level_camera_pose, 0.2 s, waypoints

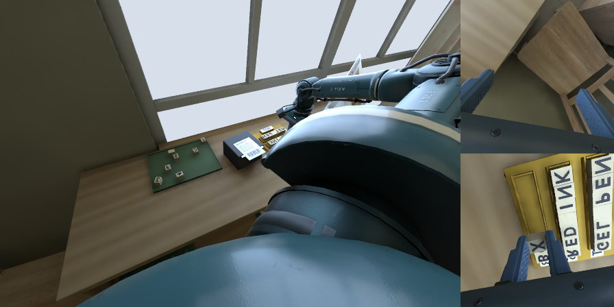R 253 452 542, -1 100 0, -51 0 86, 23. L -507 243 124, 0 100 0, -65 0 -76, 110. Base. Head -50 45. Camera 1292, 0 71 71, 100 0 0
R563613386499600500449500586023 L373561281500600500435500424110 B500500500 E500500

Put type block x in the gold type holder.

R563615386499600500449499586000
